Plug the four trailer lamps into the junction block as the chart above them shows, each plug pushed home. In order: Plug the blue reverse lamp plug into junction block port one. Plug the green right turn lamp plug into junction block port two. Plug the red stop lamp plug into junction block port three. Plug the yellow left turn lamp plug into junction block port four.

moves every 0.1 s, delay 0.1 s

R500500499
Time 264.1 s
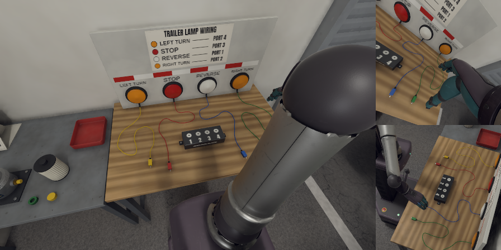C552 R586620363500600500481500598096t515488623i521606624m504606625r487607622l472604602e535532284

B500495500
B500482500
B500466500
B500457500
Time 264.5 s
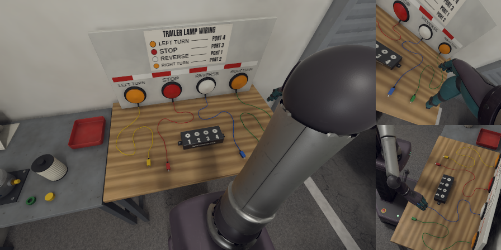C552 R587620363501600500481500598096t515488623i521606624m504606625r487607622l472604602e537531284

B500459501
B500471501
hold
hold
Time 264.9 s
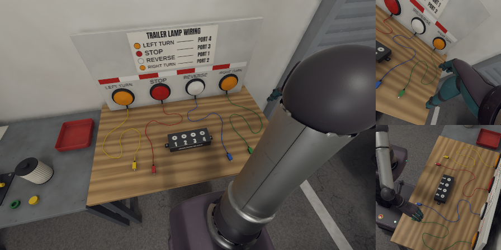C552 R585621363500600500481500598096t515488623i521606624m504606625r487607622l472604602e534532283

hold
hold
R503500500
hold
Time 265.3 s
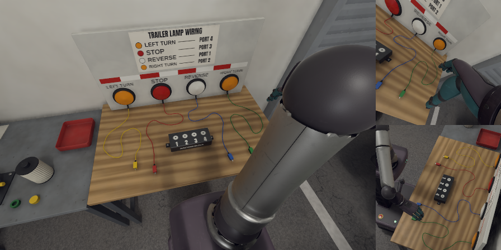C552 R586620363500600500481500598096t515488623i521606624m504606625r487607622l472604602e536532284

hold
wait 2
Ri499500500m500490500r500497501
Ri497500500m500466493r500476499l501488505
Ri495500500m501445471r501442481l505457504
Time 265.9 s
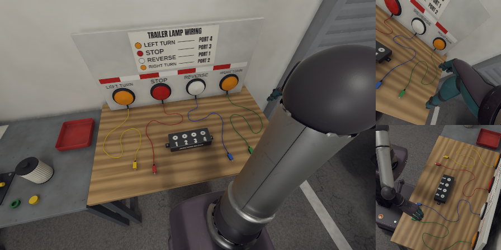C552 R586620363500600500481500598096t515488623i521606624m504601625r487605622l472604602e535532284

Ri495500500m502450457r502439455l507437481
Rm502472461r502461450l505449456
Rm501492479l503476457
Rm501497492r501499488
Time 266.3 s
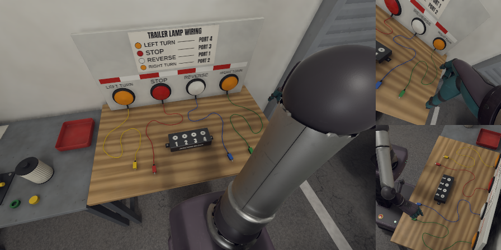C552 R586620363500600500481500598072t515488623i515605624m506544582r489540576l478538576e535532284

Rm500500494l500501491
Rr501500498
Rr500500498l500501497
Rr500501496
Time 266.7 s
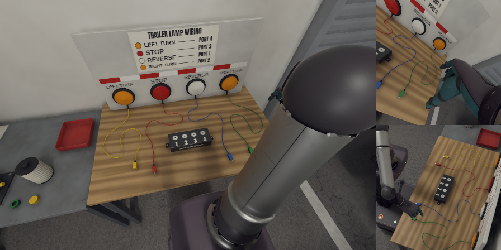C552 R586620363500600500481500598072t515488623i515605624m506544574r490540570l478538560e535532284

hold
Rr500500498
hold
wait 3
R495507498499497501500t500506502i500488502
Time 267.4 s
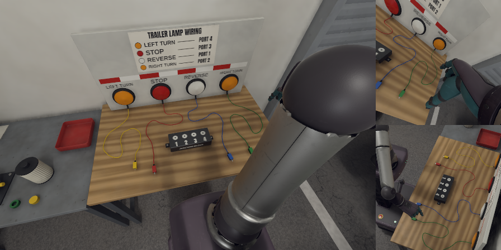C552 R586620363500600500481500598072t515488623i515605624m506544574r490540566l478539559e535532284

R489515497497493502500t500512502i500483502
R482525496495488503500t500511501i500484501
R479530495494485504500t500511500i500489500
R476532495492482504500t500509500i500489500
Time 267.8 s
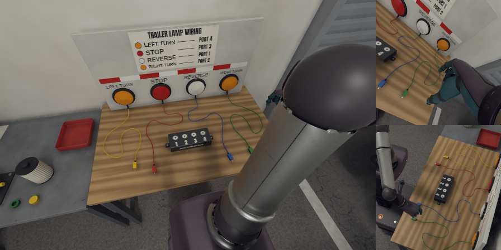C552 R582626362498600496472503596052t515499625i515588626m506544574r490540566l478539559e538533287

R477531495492480505500t500510500i500488500
R477529496491479505500t500511500i500490500
R479527496491479505500t500509500i500495500
R480525496491480505500t500509500i500498500
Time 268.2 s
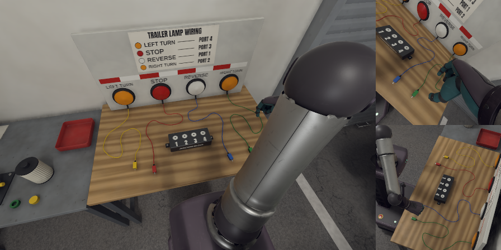C552 R574636361495599485450510586034t515511625i515575626m506544574r490540566l478539559e542536295

R481524496491480505500t500502499i500495499
R481522496492479506500t501515498i502482496m500500498r500501498l501500498
R482521497491479506500t500502500i500497500m500500501r500501500l501500500
R483520497491479505500t501517497i501488497m500500499r500500498l500500499
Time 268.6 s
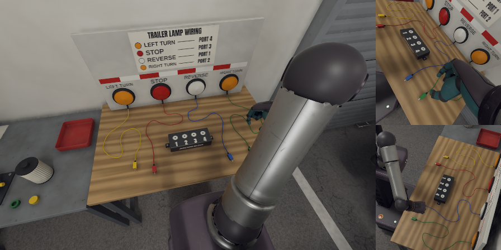C552 R568645359494596474430514570018t516521624i516565624m506544573r490540565l479539559e546541304

R483520497491480505500t499496501i498511502m500500501r500500501l500500501
R484519497492480505500i499509501
R484518497492479505500i499511502m500500501
R485518497491479505500
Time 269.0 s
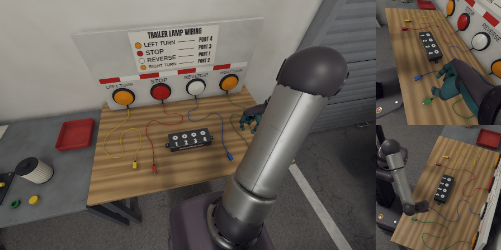C552 R562651358496593463414516549022t515521625i515572625m506544574r490540566l479539559e549547313

R485518497491479505500
R485518497491480505500
R485517497492480505500
R486517497491480505500
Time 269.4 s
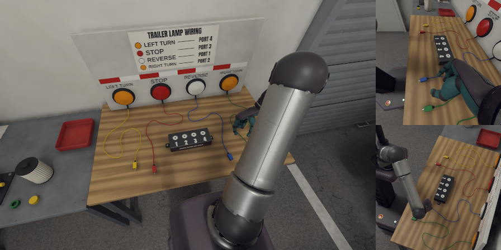C552 R557658357501588452404514525025t515519625i515574626m506544574r490541566l479539559e550554321

R486517497491479505500
R487518497491479505500
R487519497492479505500
R488519497491479505500e491528526
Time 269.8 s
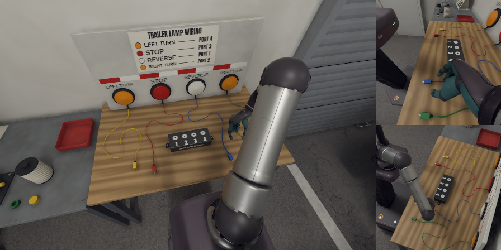C552 R553664356508583445400509499025t515519625i515574626m506544574r490541566l479539559e550562330

R488520497491480505500
R489521498492482504500
R491521498494485504500
R494521498496490502500
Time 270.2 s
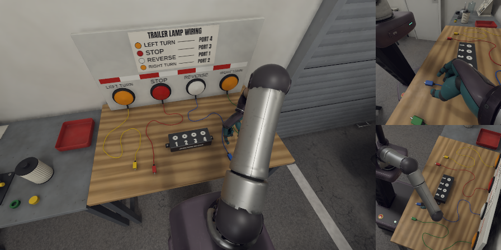C552 R549671355517578439403502476025t515519625i515574626m506544574r490541566l479539559e547571337

R496519498
R498513498
R499506499
hold
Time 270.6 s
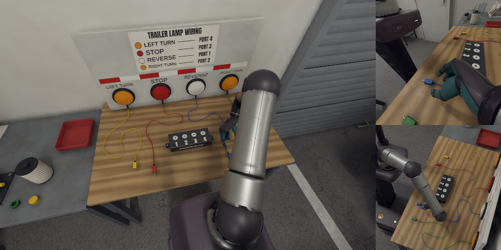C552 R548676355520576439405500470025t515519625i515574626m506544574r490541566l479539559e546576340

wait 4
R500499498
hold
hold
R500499499
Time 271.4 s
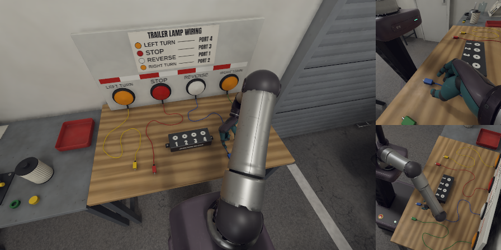C552 R548677355520576439405500470025t515519625i515574626m506544574r490541566l479539559e546575340

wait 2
R500501492
R500505484500499501500
R500511478
R499516477t501505500i500495500
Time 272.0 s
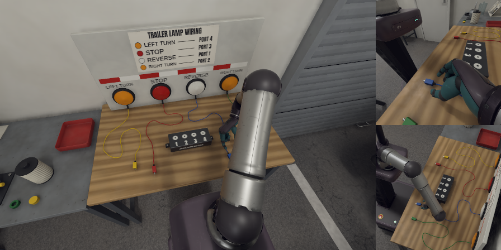C552 R548678352520576439405500469025t515519625i515574626m506544574r490541566l479539559e547574339

R499519482t501509499i501493499r500500499
R499520488t500504500i500496500r500499500
R500516495t500509498i500492498m500500499r500500499
R500512498t499499500i499500500m500500501r500500501
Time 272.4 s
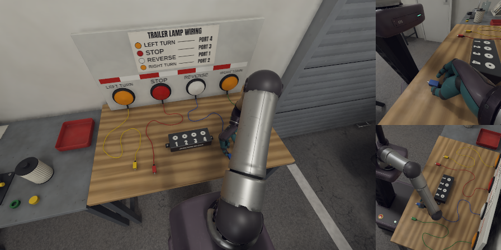C552 R548684346520576439405500469016t515525624i516569625m506544574r490540566l479539559e548577340

R500506499t500498500
Rm500500501
hold
Rt500505500i500496500
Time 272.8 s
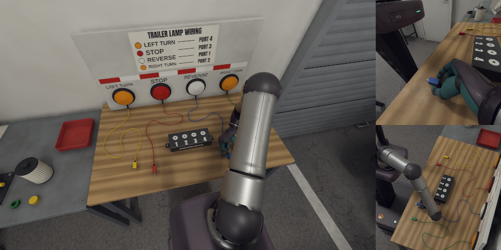C552 R548686346520576439405500469017t515524624i515569625m506544575r490540567l479539559e548578341

hold
hold
Rt500504500i500496500
Rt500503500i500496500
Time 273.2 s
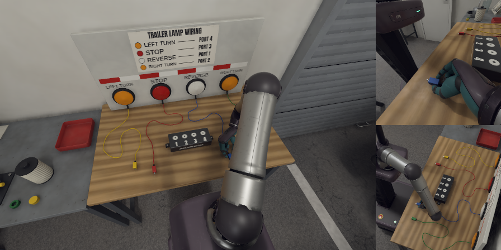C552 R548686346520577439405500469009t515530624i515565625m506544575r490540567l479539559e548578341

Rt500503500i500496500
Rt500504500i501496500
Rt500504499i500496499r500500499
Rt501513496i502487496m500500497r500500497l500500498
Rt502522491i504479491
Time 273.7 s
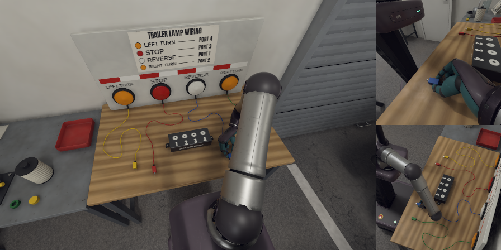C552 R548686346520577439405500469005t515533624i515561625m506544574r490540566l479539559e548578341

Rt502524490i504476490m500500497r500500497l501500497
Rt502524491i504476490m500500497r500500497
Rt503523491m500500497l501501497
Rt506522491i500475489m500500497r500500497
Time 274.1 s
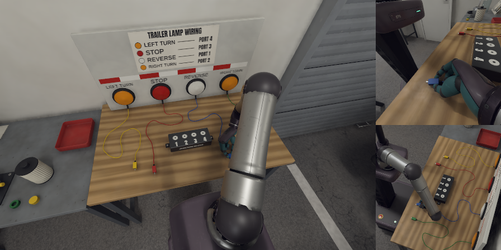C552 R548686346520577439405500469003t513534624i516561625m506544570r491540562l479539556e548578341

Rt507523491i504476490m500500497r500500497l500500498
Rm500500497l500500498
Rm500500497r499501497l500500498
hold
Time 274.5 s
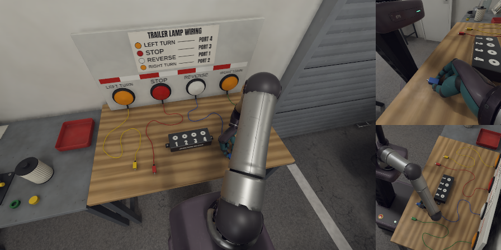C552 R548686346520577439405500469004t517534624i515560625m507544566r490540559l479540553e548578341

Rt502524490m500500497l500501498
Re504500499
Rm500501498r500501499l500501499e517501495
Re529502491
Re537505488
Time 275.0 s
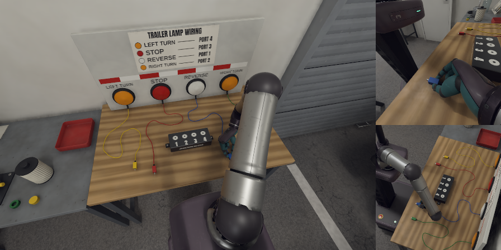C552 R548687346520576439405500469004t516534624i515561625m507544563r490541557l478541551e553578339

Rr500501499l500501500e539506486
Re538509486
Re538512485
Re536514485
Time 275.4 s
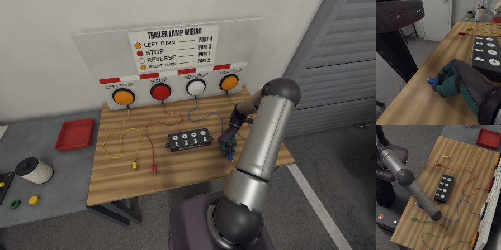C552 R548687346520577439405500469004t516534624i516561625m507545563r490542556l478542551e565581335

R500499499e536516484
R500493500e526509486
R498485500501500500500
R494473501502501500500
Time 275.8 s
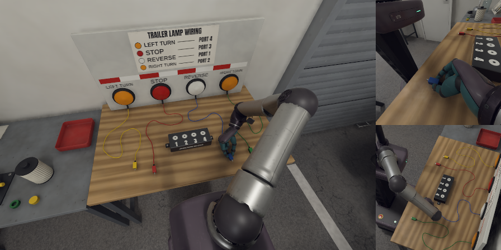C552 R548686346520577439405500469004t516534624i516561625m507545563r490542556l478542551e575584330

R487462502505501501500
R480456504510502502500
R472454506516502503500
R467458507520503503500
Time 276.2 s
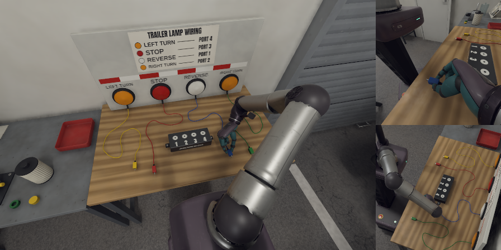C552 R543673348518581445405501470004t516534624i516561625m507545563r490542556l478542551e573572323

R464463507522504503500t501523491
R464469507522504504500
R463473507522504504500
R464477507522504504500
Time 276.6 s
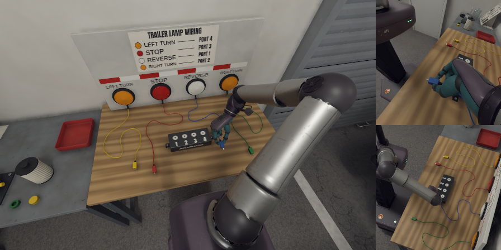C552 R531661352513593466403505475004t516534624i516561625m507545563r490542556l478542551e570558312

R464480507522504504500
R465484506522504504500
R465486506523504504500
R466488506523504504500
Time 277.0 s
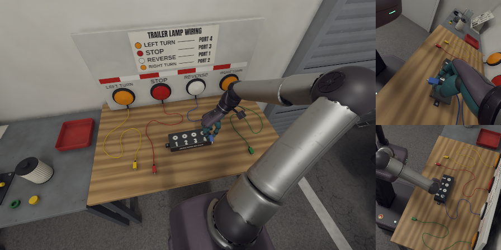C552 R518655356509599491402507481004t516534624i516561625m507545563r490542556l478542551e566549303

R466490506523503504500
R468492505523503504500
R468494505522503504500
R470496504522504504500
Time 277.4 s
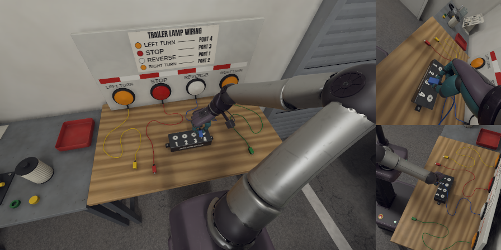C552 R507652359505598518401507486004t516534624i516561625m507545563r490542556l478542551e564544296

R470498504523504504500
R471500504523504504500
R472502504523503504500
R473504504523503504500
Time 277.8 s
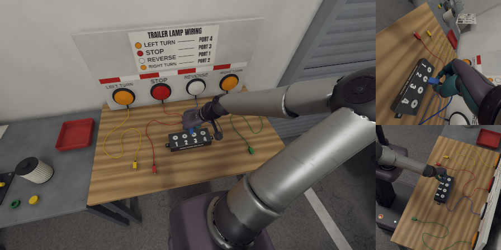C552 R496651362503590543400506493004t516534624i516561625m507545563r490542556l478542551e566545295

R474506503523503504500
R475508502523504504500
R476510502523504504500
R477516502521503504500
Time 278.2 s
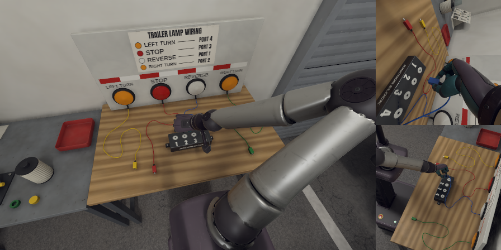C552 R487653365502576565400504498004t516534624i516561625m507545563r490542556l478542551e570551304

R477522502518503503500
R481528501512502502500e498547556
R486532499e497545547
R493527498e500535532
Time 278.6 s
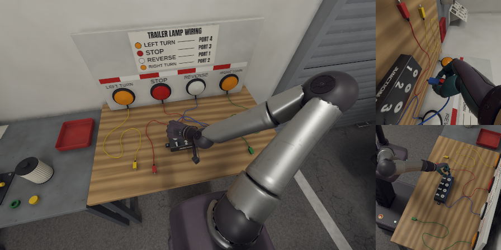C552 R480660366502562578400500502004t516534624i516561625m507545563r490542556l478542551e570566322

R497519498e499522518
R499509499e500511508
Re500505503
hold
